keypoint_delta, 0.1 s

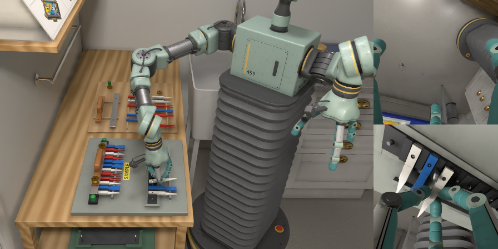R -28 957 1029, 19 98 1, -6 0 100, 13, tips 0 -17 147, 11 7 146, -12 7 146. L 391 558 754, 0 100 0, -81 0 59, 142, tips 0 82 147, 71 -41 147, -71 -41 147. Base. Camera 1818, 4 57 82, 100 -7 0

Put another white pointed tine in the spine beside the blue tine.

R498502505502498505504499480t500506497i499496499m501496499 L500500500500500500500500500
